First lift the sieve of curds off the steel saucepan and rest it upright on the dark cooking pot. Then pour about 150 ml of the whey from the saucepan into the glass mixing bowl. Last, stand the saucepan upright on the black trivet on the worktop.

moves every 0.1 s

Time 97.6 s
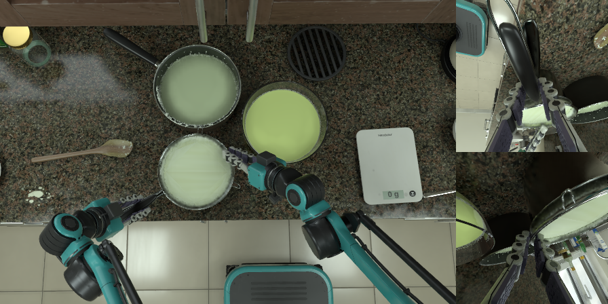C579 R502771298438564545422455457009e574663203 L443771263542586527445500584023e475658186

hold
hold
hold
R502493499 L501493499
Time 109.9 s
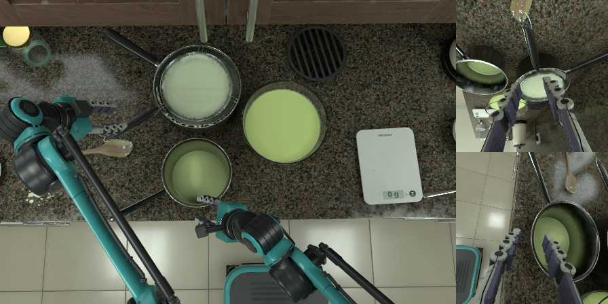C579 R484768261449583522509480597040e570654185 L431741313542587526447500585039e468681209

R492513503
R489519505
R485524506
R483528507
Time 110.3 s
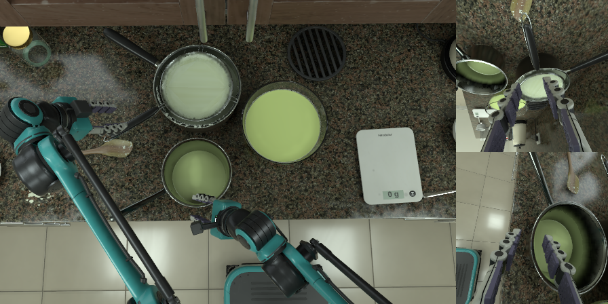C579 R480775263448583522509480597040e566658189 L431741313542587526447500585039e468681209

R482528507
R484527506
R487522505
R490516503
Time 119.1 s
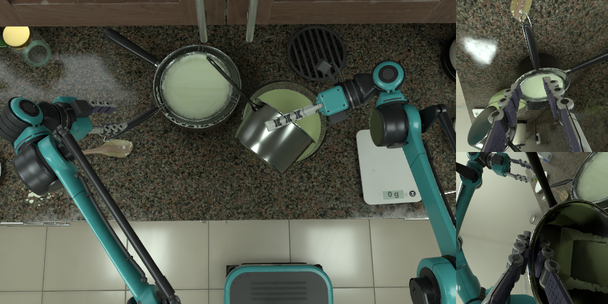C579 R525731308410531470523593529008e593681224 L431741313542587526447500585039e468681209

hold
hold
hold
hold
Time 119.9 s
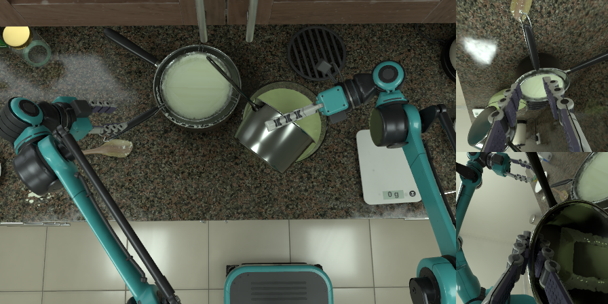C579 R525731308410531470523593529008e593681224 L431741313542587526447500585039e468681209

R498495495502499499500
R495494490505499497500
R490492484510500493500
R486491478514500491500
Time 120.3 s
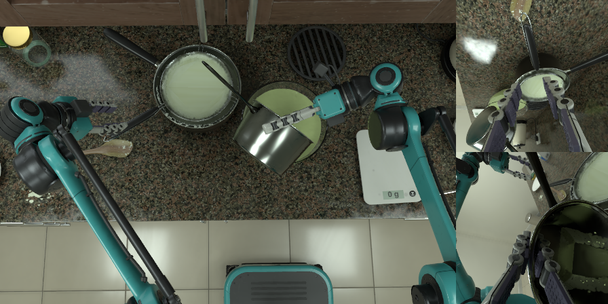C579 R523730305412538472527590535008e592678222 L431741314542587526447500585039e468681209

R484491475516500488500
R483492473518500487500
R482495472518500486500
R481497471519500486500
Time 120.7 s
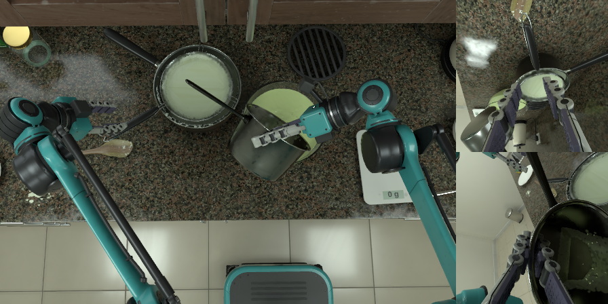C579 R517729297418555481540576551008e590665210 L431741313542587526447500585039e468681209

R481500469518500486500
R481501469518500487500
R484503473516499488500
R487503478514499490500
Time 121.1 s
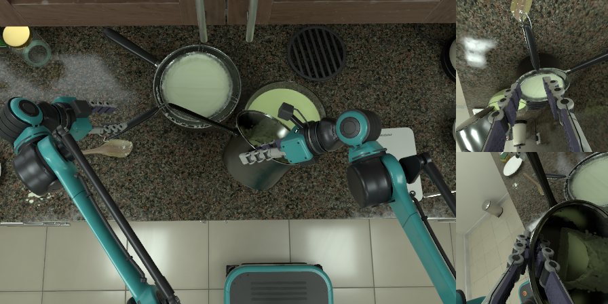C579 R511731289428569493550559564008e587655197 L431741313542587526447500585039e468681209

R491503483512499492500
R493502487510500494500
R497500491507500496500
hold
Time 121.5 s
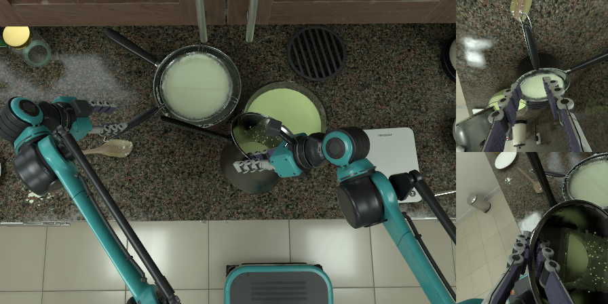C579 R508732285432574500553549569008e586652190 L431741313542587526447500585039e468681209

hold
R501497498501500499500
hold
hold
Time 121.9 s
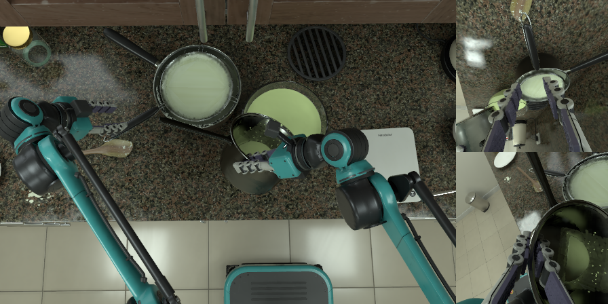C579 R508732285433574500553548569008e586651190 L431741313542587526447500585039e468681209

hold
hold
hold
R502497499502500499500
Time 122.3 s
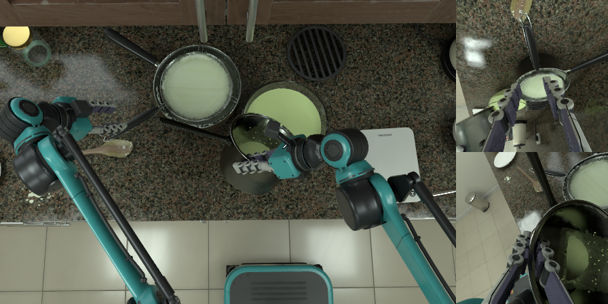C579 R508732285433574500553548569008e586651190 L431741313542587526447500585039e468681209

hold
hold
R502496498501500500500
hold
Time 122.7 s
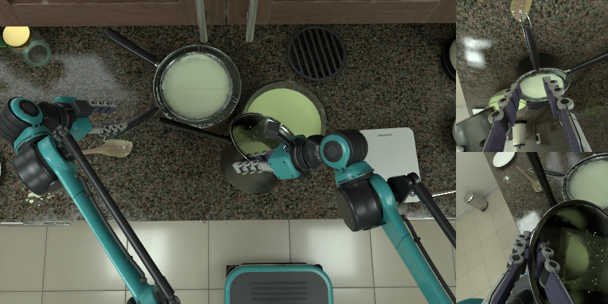C579 R508732285433575501554547570008e586651189 L431741313542587526447500585039e468681209

hold
hold
hold
hold
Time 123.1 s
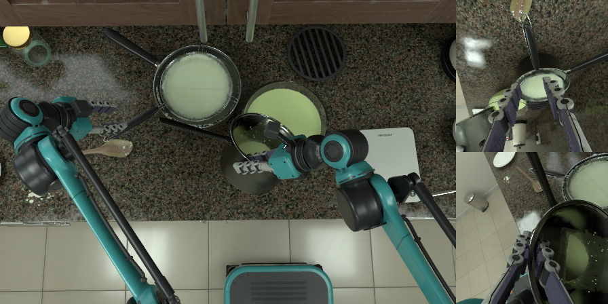C579 R508732285433574501554547570008e586651189 L431741313542587526447500585039e468681209

hold
hold
hold
hold
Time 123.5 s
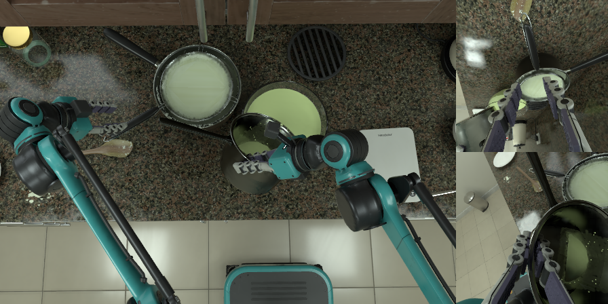C579 R508732285433574501554547570008e586651189 L431741313542587526447500585039e468681209

hold
hold
hold
hold
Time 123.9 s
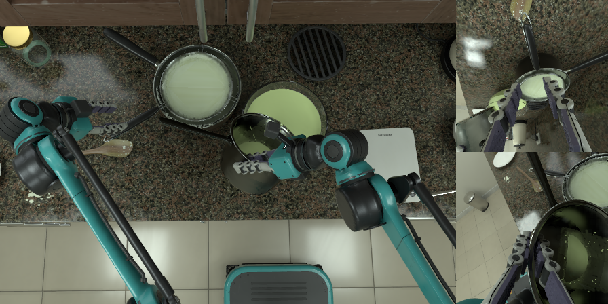C579 R508732285433574501554547570008e586651189 L431741313542587526447500585039e468681209

hold
hold
hold
hold
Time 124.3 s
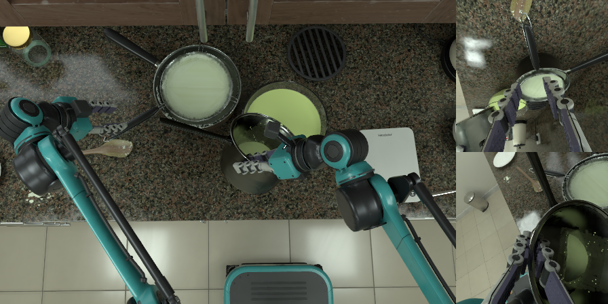C579 R508732285433574501554547570008e586651189 L431741313542587526447500585039e468681209

hold
hold
hold
hold
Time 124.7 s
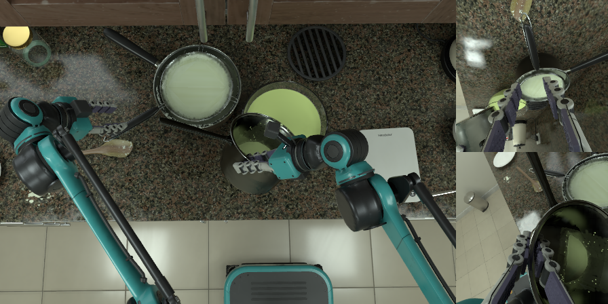C579 R508732285433574501554547570008e586651189 L431741313542587526447500585039e468681209

hold
hold
hold
hold
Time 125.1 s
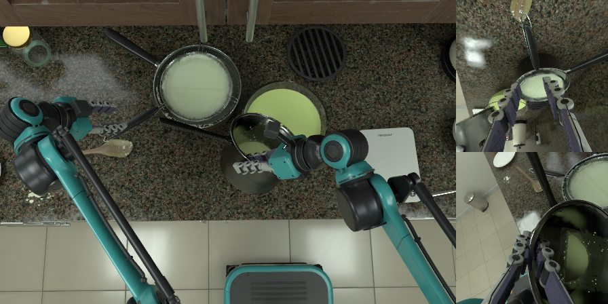C579 R508732285433574501554547570008e586651189 L431741313542587526447500585039e468681209

hold
hold
hold
hold
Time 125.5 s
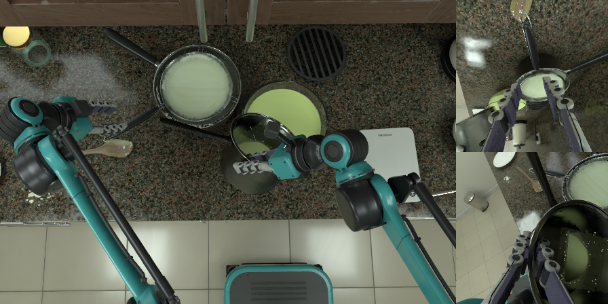C579 R508732285433574501554547570008e586651189 L431741313542587526447500585039e468681209

hold
hold
hold
hold
